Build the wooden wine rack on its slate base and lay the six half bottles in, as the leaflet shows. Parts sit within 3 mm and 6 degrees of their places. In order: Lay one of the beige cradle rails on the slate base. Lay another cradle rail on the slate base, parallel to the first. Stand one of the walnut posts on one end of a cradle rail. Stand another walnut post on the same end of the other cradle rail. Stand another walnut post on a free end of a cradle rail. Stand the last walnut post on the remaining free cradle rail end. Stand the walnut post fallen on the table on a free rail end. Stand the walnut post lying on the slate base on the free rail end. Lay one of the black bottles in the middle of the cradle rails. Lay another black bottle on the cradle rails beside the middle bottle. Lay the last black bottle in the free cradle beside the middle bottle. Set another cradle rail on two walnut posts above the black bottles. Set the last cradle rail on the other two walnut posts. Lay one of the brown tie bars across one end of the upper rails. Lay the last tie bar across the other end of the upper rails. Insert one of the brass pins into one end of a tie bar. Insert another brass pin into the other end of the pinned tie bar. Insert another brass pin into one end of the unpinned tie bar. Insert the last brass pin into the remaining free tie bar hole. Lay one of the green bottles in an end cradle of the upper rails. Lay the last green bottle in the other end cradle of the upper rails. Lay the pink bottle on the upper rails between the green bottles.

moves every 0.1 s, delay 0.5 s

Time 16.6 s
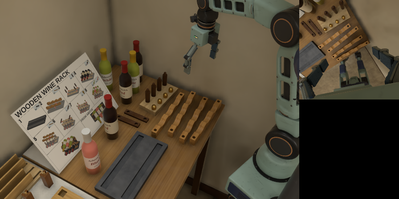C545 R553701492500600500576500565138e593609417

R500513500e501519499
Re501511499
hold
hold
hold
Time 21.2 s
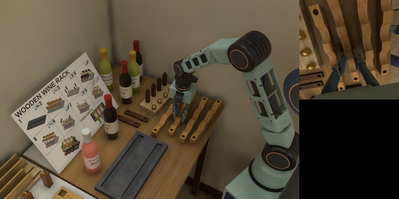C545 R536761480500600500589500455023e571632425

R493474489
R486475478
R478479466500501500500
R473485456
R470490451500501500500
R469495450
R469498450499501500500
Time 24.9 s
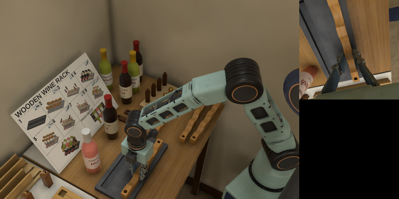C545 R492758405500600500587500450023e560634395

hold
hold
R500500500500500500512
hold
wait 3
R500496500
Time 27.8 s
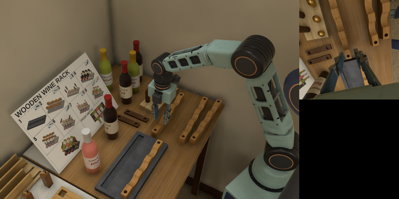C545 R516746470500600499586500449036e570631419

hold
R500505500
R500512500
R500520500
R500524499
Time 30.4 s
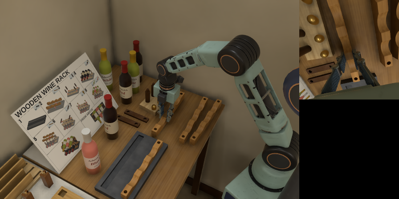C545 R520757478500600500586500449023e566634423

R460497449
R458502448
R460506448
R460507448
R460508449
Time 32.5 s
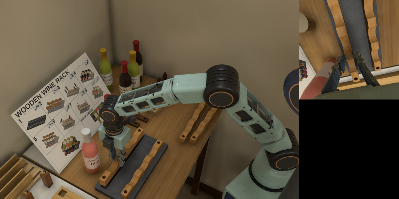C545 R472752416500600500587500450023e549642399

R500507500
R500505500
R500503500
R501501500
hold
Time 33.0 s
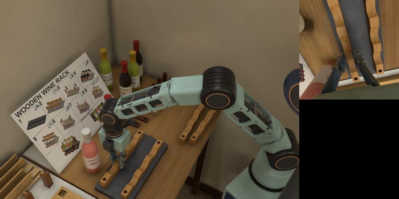C545 R472757416501600500587499450023e547644399

hold
R500500500
R500500500500500500512
hold
hold
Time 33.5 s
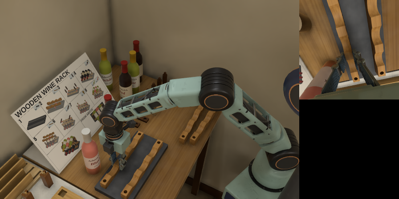C545 R472758416501600500587499450023e546645399

hold
hold
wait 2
R500495500
R500489500
R500483501
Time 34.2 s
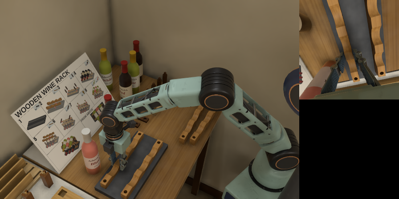C545 R472758416501600500587499450036e546645399

R500480503
R504479512
R508481524
R513484538
R516487548
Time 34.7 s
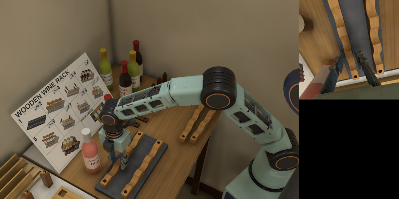C545 R472754417501600500587499450036e548643399

R518489554
R519489556
R519490557500501500500
R519490558500503500500
R519491557500506500500
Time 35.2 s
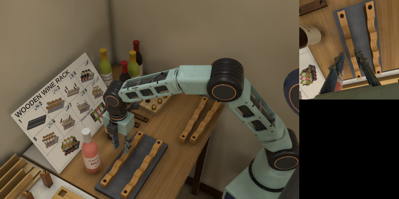C545 R478744436501600500587499450036e553639405

R519491555500510500500
R518490556501513500500
R518490556501513500500
R518491554500513500500
R518492554500513500500
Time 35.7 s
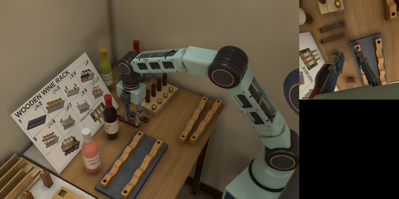C545 R488738467500600499583499444036e556639418

R515498546501510500500
R513503537501507500500
R508506523500504500500
R504508512500502500500
R500506504501501500500
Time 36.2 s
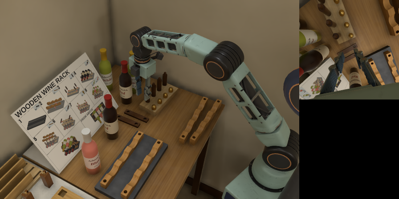C545 R497733494500600499569499427036e556645432

R500502500
hold
hold
R499504500
R499510500
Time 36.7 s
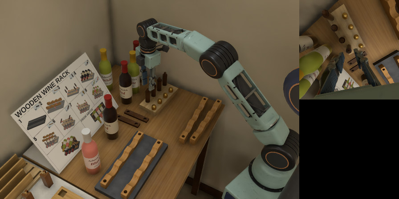C545 R501736506500600499563499422036e555651439

R499518500
R499524500
R499524500
R500520500
R500513500
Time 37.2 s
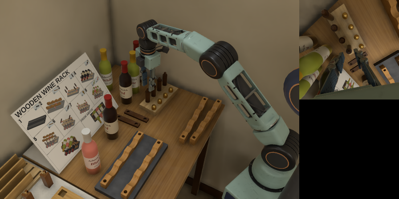C545 R501738506500600500563500422036e554651439

R500509500
R500504500
hold
hold
R500500500500500500477
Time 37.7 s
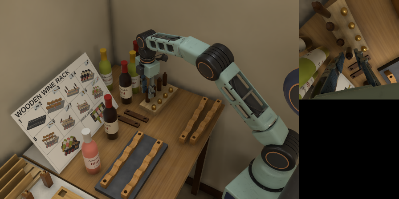C545 R500749506500600499563499422036e552654440

R500500500
hold
hold
hold
hold
R500497500
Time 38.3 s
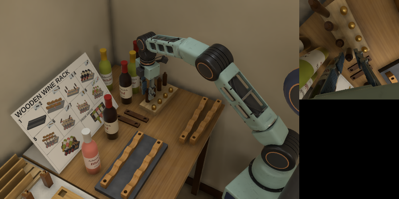C545 R500750506500600499563499422027e552654440

R500492500
R500486499
R500482497500499500500
R499481489
R497482477500499500500
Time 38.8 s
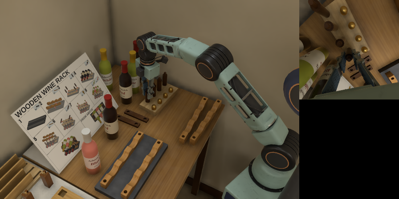C545 R500750506500600499563499422021e552654440

R494485463500498500500
R492489452500497500500
R491491445500497500500
R491492442500497500500
R491493443500496499500
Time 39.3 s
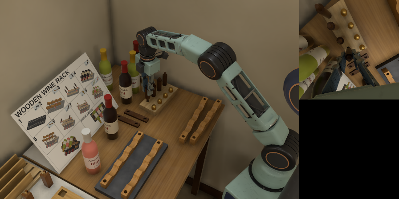C545 R500742502500600500563500423021e555648435

R491494445499496499500
R492498450499497500500
R494502460
R495506471499499500500
R497509484
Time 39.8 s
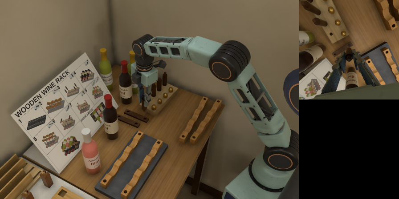C545 R496736474499600501568501426021e560637418

R498507494
R499504498
hold
hold
hold
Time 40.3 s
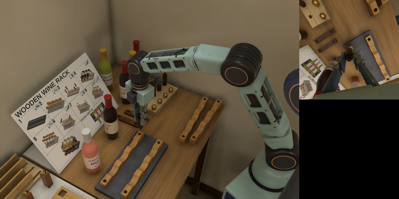C545 R492737452500600501571501429021e562633410

R500503500
R500508501499499499500
R500511501
R499510500
R500508500
R500508500
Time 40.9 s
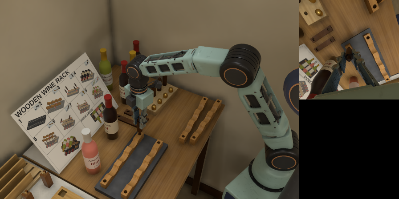C545 R492739451500600500571500429021e562634410

R500506500
R500503500
hold
R500501500
hold
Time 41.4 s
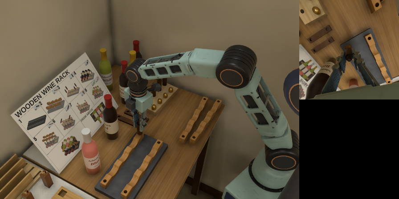C545 R492744452500600499571499430021e559635411

hold
R500501501500501500514
hold
hold
R500500500
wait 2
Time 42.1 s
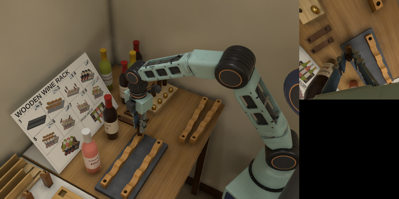C545 R492745452500600499571499429022e559636411

R500497500
R500491500
R500485500
R500481500
R501476503
R502473508
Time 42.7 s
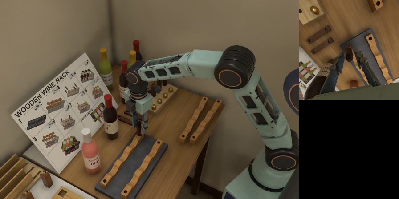C545 R492745452500600499571499429036e559635411

R505474520500501500500
R509480535500502500500
R513487548500502500500
R515495557500503500500
R515501561500503500500
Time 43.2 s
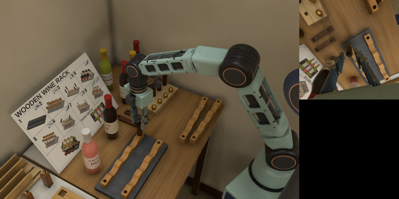C545 R492735453500600499571499429036e563633411

R516505562500503500500
R515507560501503500500
R515508561501503500500
R514510556501503500500
R512512547501503500500
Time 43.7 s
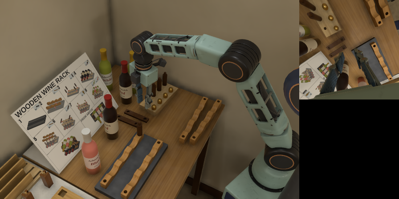C545 R498727477500600499568499426036e561637422

R508513532
R504513517
R502509507
R500504501
hold
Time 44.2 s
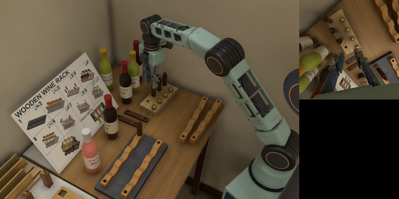C545 R506732509500600499563499423036e557650441

hold
hold
R500504500
R499510500
R499518500
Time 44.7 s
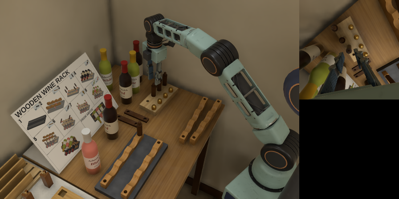C545 R508736515500600500563500422036e557653444

R499523500
R500523500
R499520500
R500514500
R500509500
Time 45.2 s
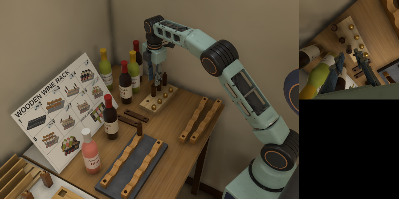C545 R507739516500600500563500422036e556653444

hold
hold
hold
R500500500500500500477
hold
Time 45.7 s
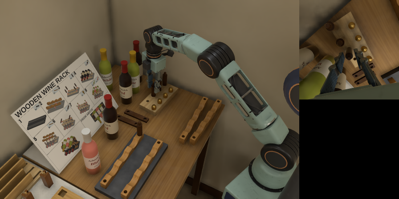C545 R507750515500600500563500422036e554656445

hold
hold
hold
hold
R500499500
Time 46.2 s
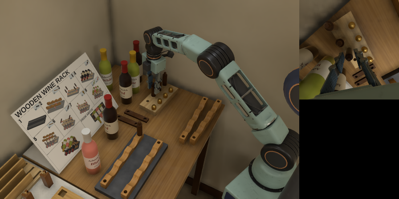C545 R507750515500600500563500422028e554656445

R500494500
R500488500
R500481498
R501476494
R501473481500499500500
R502475467
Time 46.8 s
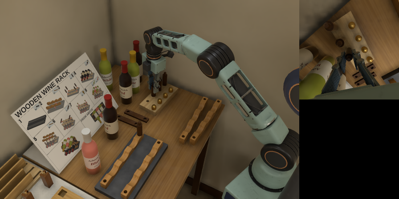C545 R507750515500600500563500422021e555656445

R503480452500499500500
R503487443500498500500
R503493438499497500500
R503497437499497499500
R503499438499497499500
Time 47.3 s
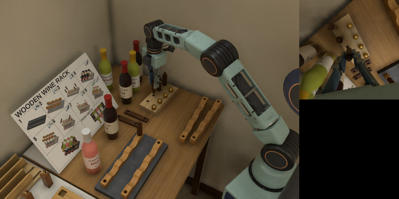C545 R508738510500600500563500423021e558647438

R503500437
R503501438499498500500
R502503439499497500500
R502506446
R502509459499499499500
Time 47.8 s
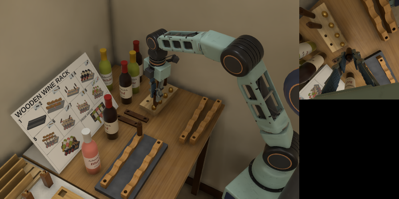C545 R509733477499600501567501426021e569631417

R501511473
R500511487
R500507496
hold
hold
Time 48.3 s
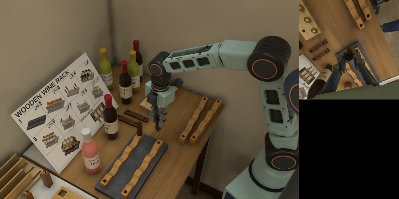C545 R511735446499600501570501428021e580624405

hold
hold
R500503500
R499507500501499500500
R499510500
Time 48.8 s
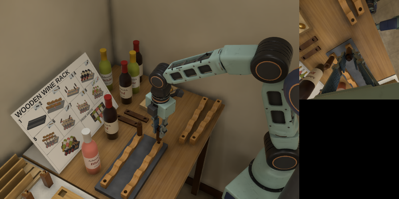C545 R511739440500600500570500429021e579625405

R500510500
R500509500
R500507500
R500505500
R500503500
R500502500
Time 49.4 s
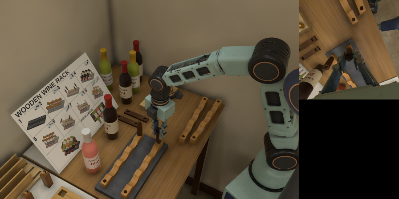C545 R511742440500600501571500429021e577625405

hold
hold
R500501500500500500514
hold
hold
hold
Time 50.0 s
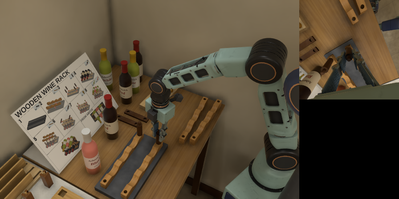C545 R511745440500600501571501429021e576626405

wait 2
R500497500
R500492500
R500487500
R500482500
R500478502
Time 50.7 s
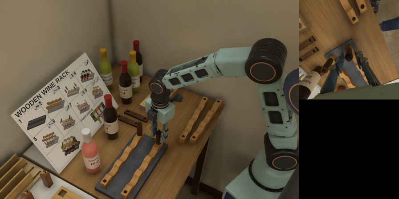C545 R511745440500600501571501429036e576626405

R500476505
R501476516500501500500
R502479530500502499500
R502484544
R502491554499502500500
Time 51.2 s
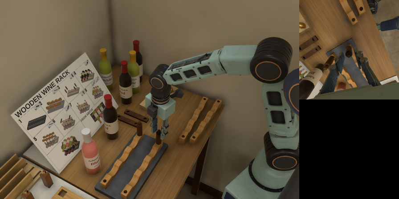C545 R511737441500600501571501429036e580624405

R503497558
R503501559500502500500
R503503559501502500500e476516524
R503505559501502500500
R502505558501502500500
